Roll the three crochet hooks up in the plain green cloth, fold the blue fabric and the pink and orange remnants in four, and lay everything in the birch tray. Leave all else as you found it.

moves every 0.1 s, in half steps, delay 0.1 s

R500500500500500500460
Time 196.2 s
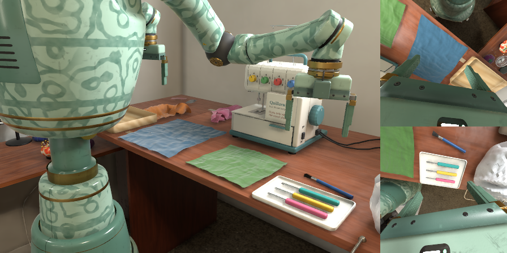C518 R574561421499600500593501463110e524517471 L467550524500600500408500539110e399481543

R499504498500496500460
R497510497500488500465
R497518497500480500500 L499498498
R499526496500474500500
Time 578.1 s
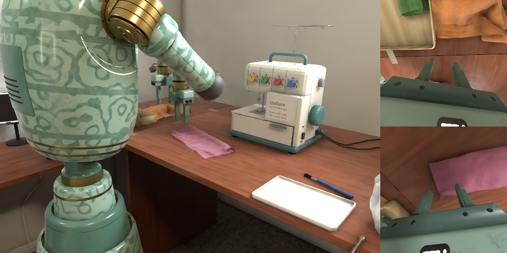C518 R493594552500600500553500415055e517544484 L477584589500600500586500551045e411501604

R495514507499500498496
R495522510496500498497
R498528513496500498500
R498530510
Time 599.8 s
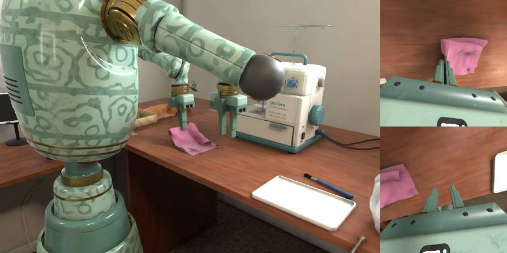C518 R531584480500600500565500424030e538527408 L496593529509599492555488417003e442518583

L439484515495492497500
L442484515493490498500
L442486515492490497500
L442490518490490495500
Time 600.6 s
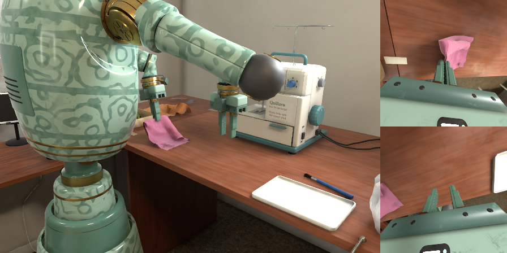C518 R531584480500600500565500424030e538527408 L470587537519596482566473430003e411517601

L447494530495494497500
L448496534
L450496537
L451498539498500501500
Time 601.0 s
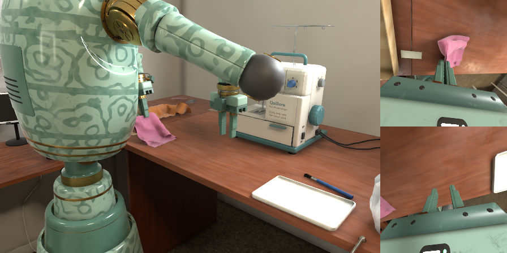C518 R531584480500600500565500424030e538527408 L459586544523595479568469433003e394515605

L451498541
L453498543500500500500
L454498542
L454500542
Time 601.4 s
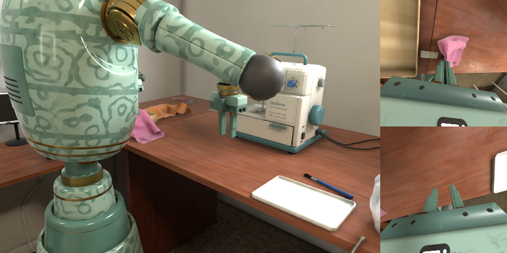C518 R531584480500600500565500424030e538527408 L448586553523595478568469433003e377511604

L454500542
L454500545
L454498545
L455498543
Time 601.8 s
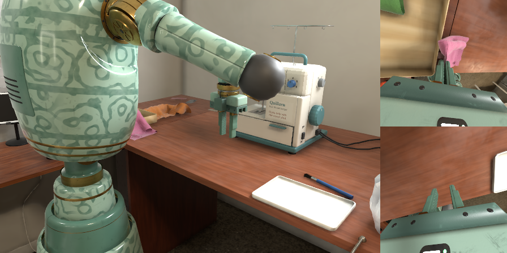C518 R531584480500600500565500424030e538527408 L439586562523595478568469433003e362507601

L457500542
L465500533
L475500524
L488500510
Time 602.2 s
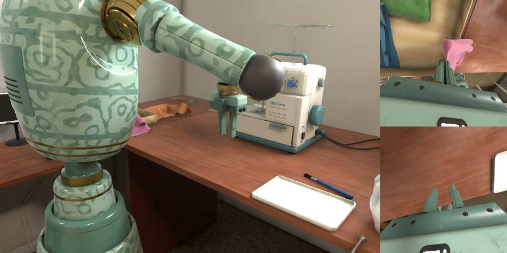C518 R531584480500600500565500424030e538527408 L430586570523595478568469433003e352505596

L495500504
hold
hold
hold
L495500507
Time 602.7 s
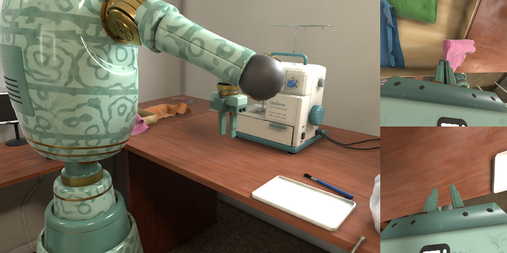C518 R531584480500600500565500424030e538527408 L429586571522595479568469433003e352505596

L489500515
L480502522
L475502529
L473502530
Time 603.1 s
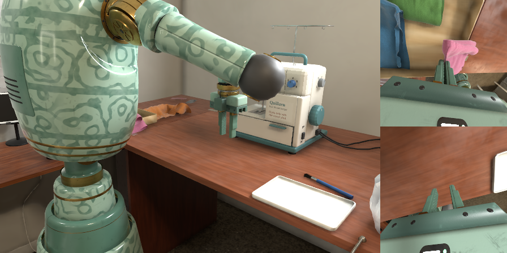C518 R531584480500600500565500424030e538527408 L426586576523595479568469433003e348503594

L472504532
L472506532501500502500
L473510530503500503500
L473514530505500506500
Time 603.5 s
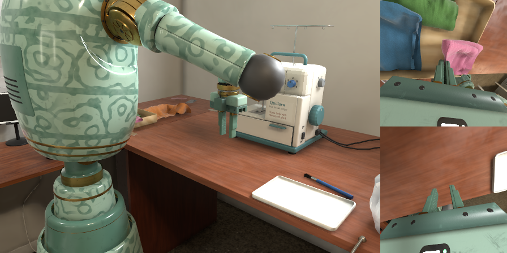C518 R531584480500600500565500424030e538527408 L420588583522595479568470433003e344502591

L474520528508498509500
L474526525510500512500
L477530522513500512500
L481534518514500514500
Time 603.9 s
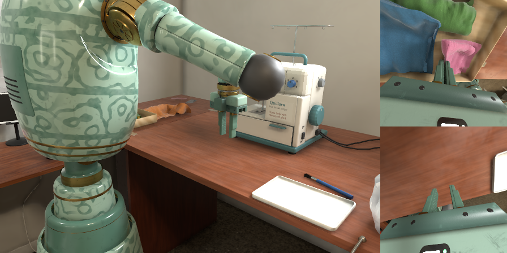C518 R531584480500600500565500424030e538527408 L415593589514598486570480431003e345503591

L486536514514500514500
L492530509512500511500
L494520505509500508500
L496508501
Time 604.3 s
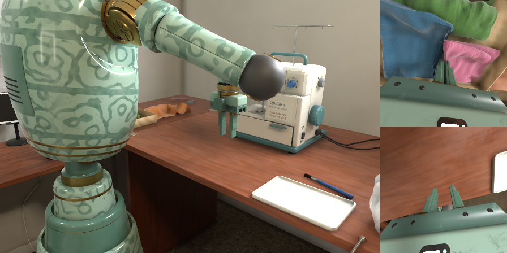C518 R531584480500600500565500424030e538527408 L413600591506600495571492430003e349505594

L497502500
hold
hold
L503494497503500503500
L505490496504500505500
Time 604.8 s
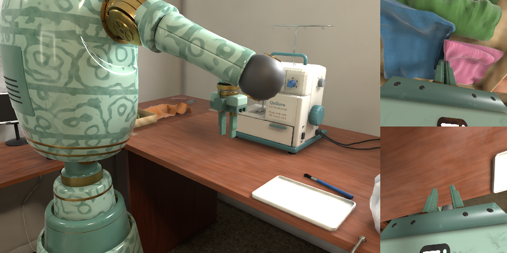C518 R531584480500600500565500424030e538527408 L412600591505600495571493430003e349505594

L508486494505500506500
L511484491506500508500
L514486486505500506500
L515492484
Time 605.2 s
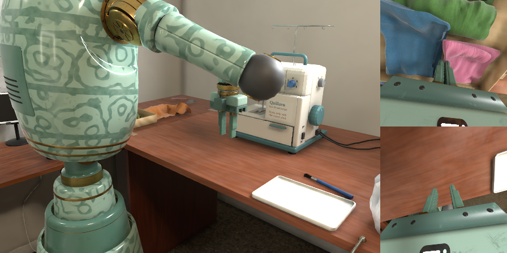C518 R531584480500600500565500424030e538527408 L414597589501600500572499430003e352506596

L517496483e520500512
L517498483
L514500486
L509500489
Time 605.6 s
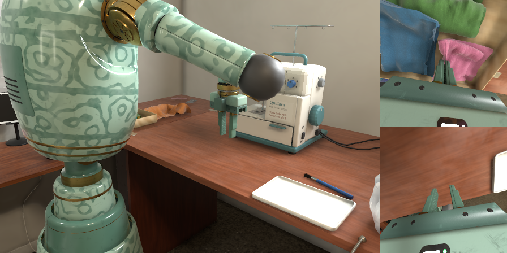C518 R531584480500600500565500424030e538527408 L418596586500600500572500430003e356507598

L505500493
hold
hold
hold
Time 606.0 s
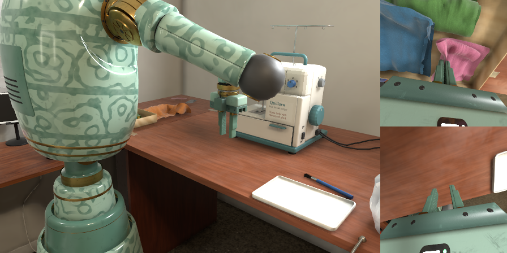C518 R531584480500600500565500424030e538527408 L419597585500600500572500430003e357507598

L495500504
L491500508
L488502510
L485504513
L485506516
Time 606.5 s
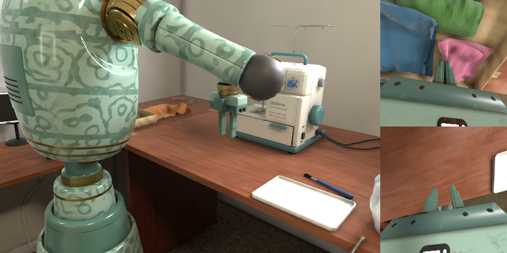C518 R531584480500600500565500424030e538527408 L417597586500600500572500430003e354506597

L486506514
L486510512
L488512510
L491512508
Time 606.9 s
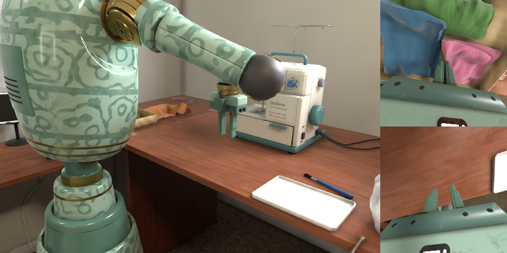C518 R531584480500600500565500424030e538527408 L414599589500600500572500430003e352506596

L494510505
hold
hold
hold
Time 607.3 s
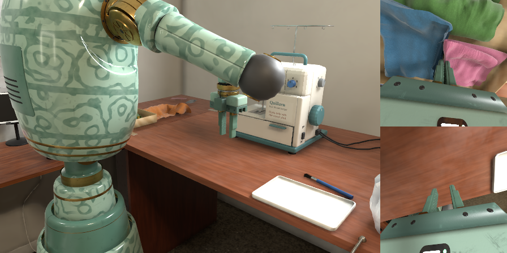C518 R531584480500600500565500424030e538527408 L413601590500600500572500430003e352506596

L498494501500500500523
L495490504
L495484504
L497480503
